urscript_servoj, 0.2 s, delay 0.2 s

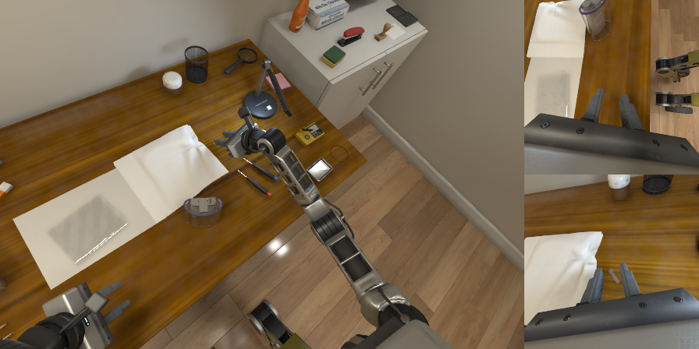R joints 55 24 -20 66 -142 69 -6, 701 -275 45, 71 18 -68, 24 -97 0, 30. L joints 63 46 -35 103 -85 96 -50, 461 168 133, 14 -55 -82, -97 10 -23, 30. Torso joints 216. Camera 340 73 780, 22 -44 -87, -63 -75 22
servoj([0.9657, 0.4173, -0.3435, 1.1595, -2.4722, 1.1957, -0.1093]) # right
rq_move(185) # right
servoj([1.1027, 0.8068, -0.6184, 1.7973, -1.4917, 1.6761, -0.8706]) # left
rq_move(185) # left
set_torso([0.216])

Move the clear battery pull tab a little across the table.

servoj([1.0192, 0.4470, -0.3235, 1.3156, -2.4661, 1.3815, -0.0292]) # right
